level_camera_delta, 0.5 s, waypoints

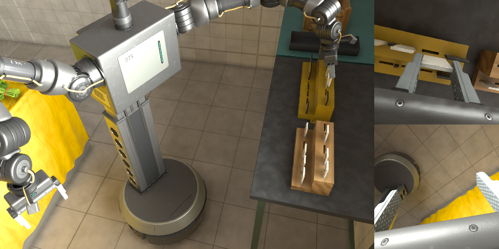R -472 808 444, 0 100 0, -69 0 -72, 110. L 547 928 1108, 27 96 -9, -28 -1 -96, 41. Base. Camera 1154, -6 74 67, 100 8 0

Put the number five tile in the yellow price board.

R500501499 L502550507500500500490 B500500500
